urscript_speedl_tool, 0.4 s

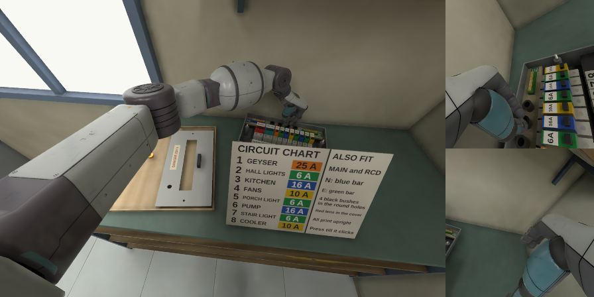R 564 213 244, 0 100 0, 54 0 84, 119, tips 21 -14 152, 30 130 154, 6 130 155. L 310 552 591, 0 100 0, -97 0 -22, 0, tips 21 -47 153, 25 -70 155, 8 -54 93. Base. Head 3 52. Camera 623, 0 79 62, 100 0 0

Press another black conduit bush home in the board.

speedl(in_tool([0.000, 0.000, 0.000, 0.00, 0.00, 0.00]), a=5) # right
rq_move(0) # right
set_thumb([0.000, 0.000, 0.000]) # right
set_index([0.000, 0.000, 0.000]) # right
set_middle([0.000, 0.000, 0.000]) # right
speedl(in_tool([0.000, -0.001, 0.066, 0.00, 0.00, 0.00]), a=5) # left
rq_move(255) # left
set_thumb([0.003, -0.017, -0.005]) # left
set_index([0.002, 0.013, -0.005]) # left
set_middle([0.000, 0.001, -0.006]) # left
set_base([0.000, 0.000, 0.000])
set_head([0.00, 0.00])
